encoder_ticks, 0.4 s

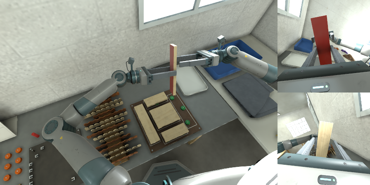R joints 74 47 -70 103 -23 38 -42, 605 -27 354, 0 100 -1, 86 0 -50, 80. L joints 71 48 -71 111 148 -29 144, 583 10 319, 7 -100 -5, -86 -8 50, 58. Torso joints 722. Base. Camera 134 222 880, 53 -5 -85, -14 -99 -3
2891,2581,1256,3217,1784,2486,1569,80,2856,2599,1242,3311,3727,1723,3682,58,722,0,0,2048

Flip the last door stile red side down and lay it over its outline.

2898,2555,1245,3221,1770,2456,1581,80,2856,2599,1243,3311,3728,1723,3682,44,722,0,0,2048
